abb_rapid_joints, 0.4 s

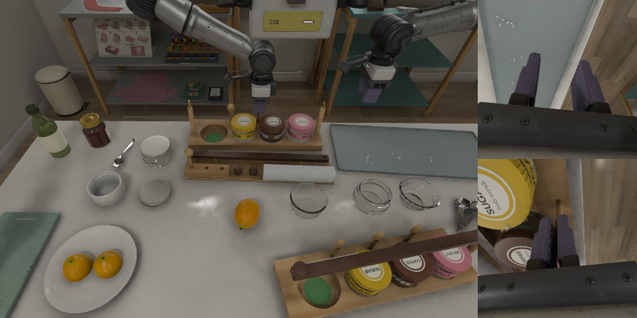R joints 108 32 -123 125 -91 63 0, 397 -124 91, 1 0 -100, -100 1 -1, 6. L joints 100 46 -99 120 95 -85 -18, 443 183 177, 0 0 -100, -100 1 0, 38. Torso joints 388. Base. Camera 1133 -179 646, -68 -1 -74, -1 100 -1
T_ROB_R: MoveAbsJ [107.8,32.1,-123.0,125.5,-91.2,62.8,0.2], vmax, fine, tool0;
T_ROB_R: g_MoveTo 5.9;
T_ROB_L: MoveAbsJ [100.2,46.3,-98.9,119.8,95.4,-85.2,-17.7], vmax, fine, tool0;
T_ROB_L: g_MoveTo 38.4;
Set_torso [387.6];
Set_base [0.0,0.0,0.0];

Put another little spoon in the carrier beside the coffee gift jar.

T_ROB_R: MoveAbsJ [107.3,32.0,-123.2,125.4,-91.8,62.6,0.4], vmax, fine, tool0;
T_ROB_R: g_MoveTo 16.9;
Set_base [-0.1,0.1,0.0];
